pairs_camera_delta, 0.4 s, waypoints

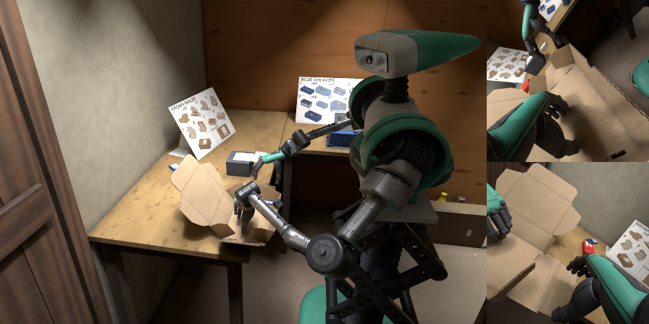R 96 72 1383, -16 92 35, -97 -21 9, 79, tips 15 -1 125, 21 93 126, 4 93 126, -12 94 122, -27 94 107. L 6 225 1189, -18 88 44, -14 42 -90, 55, tips 15 -12 125, 21 -82 125, 4 -82 125, -12 -82 122, -27 -85 109. Base. Camera 1572, -1 -89 -46

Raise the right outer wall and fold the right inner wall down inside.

R: position x=+22 y=+0 z=+9 rotation rx=+5.9 ry=-8.7 rz=+14.2 grip=-10 thumb thumb_x=+0 thumb_y=+7 thumb_z=+0 index index_x=+0 index_y=-5 index_z=+0 middle middle_x=+0 middle_y=-5 middle_z=+0 ring ring_x=+0 ring_y=-6 ring_z=+0 little little_x=+0 little_y=-5 little_z=+2 | L: position x=+1 y=+8 z=+4 rotation rx=-1.3 ry=-0.1 rz=-0.1 grip=+6 thumb thumb_x=+0 thumb_y=+0 thumb_z=+0 index index_x=+1 index_y=-12 index_z=+0 middle middle_x=+0 middle_y=+0 middle_z=+0 ring ring_x=+0 ring_y=+0 ring_z=+0 little little_x=+0 little_y=-1 little_z=+0 | base forward=+0 left=+0 turn_left=+0.0
